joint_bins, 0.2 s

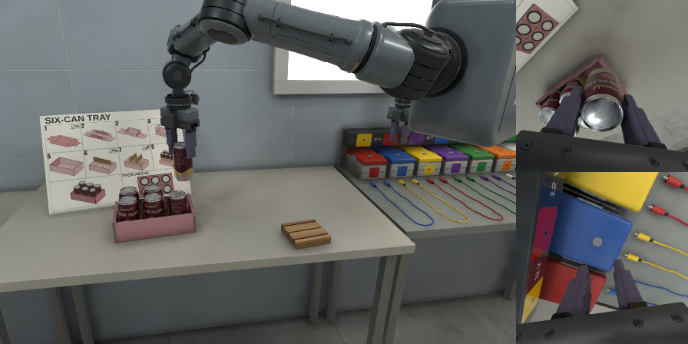R joints 120 71 -131 132 -74 -1 56, 339 -342 149, 1 0 -100, -100 -2 -1, 32. L joints 115 47 -130 75 -73 22 -134, 555 441 201, 0 -1 -100, -93 -36 0, 52. Torso joints 578. Base. Camera -292 895 511, 70 -61 -36, -65 -76 2

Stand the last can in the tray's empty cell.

128 128 128 128 128 128 128 87 127 128 124 115 127 132 117 119 128 128 128 128
